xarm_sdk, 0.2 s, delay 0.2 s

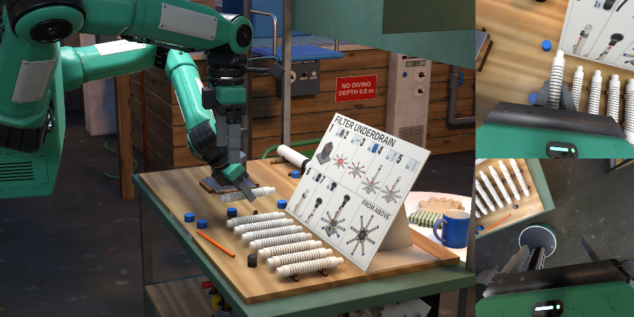R 459 -351 354, 0 0 -100, 0 -100 0, 110. L 603 134 86, 55 16 -82, 24 -97 -2, 22. Base. Camera 230 -1577 698, 19 94 -28, 98 -20 -1
right.set_servo_cartesian([459.4, -350.7, 354.1, -179.9, 0.2, 0.0])
right.set_gripper_position(850)
left.set_servo_cartesian([603.4, 134.1, 86.1, -178.6, -35.1, 13.3])
left.set_gripper_position(174)
base.move(0.0, 0.0, 0.0)

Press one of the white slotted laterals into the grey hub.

right.set_servo_cartesian([459.5, -350.9, 354.5, -179.9, 0.1, 0.0])
left.set_servo_cartesian([605.8, 180.0, 143.4, -171.6, -36.7, 40.3])
left.set_gripper_position(0)
